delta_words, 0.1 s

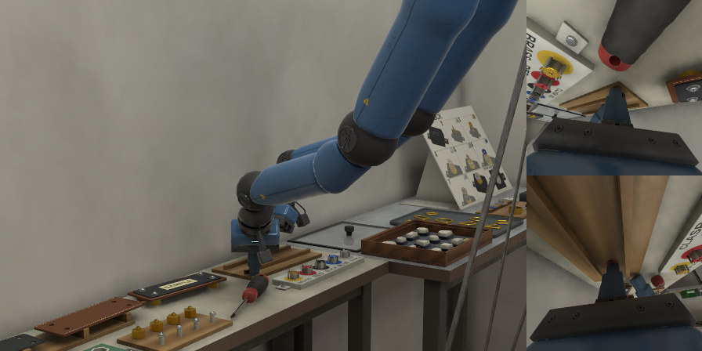R -16 477 1842, -36 81 -46, 79 1 -61, 0. L -22 478 1762, -3 82 57, -100 -1 -4, 0. Base. Camera 504, 0 16 99, 100 1 0

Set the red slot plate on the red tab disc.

R left 13 down 3 near 13 tipaway 0 open 1 L right 2 down 9 tipaway 0 open 1 B500500500
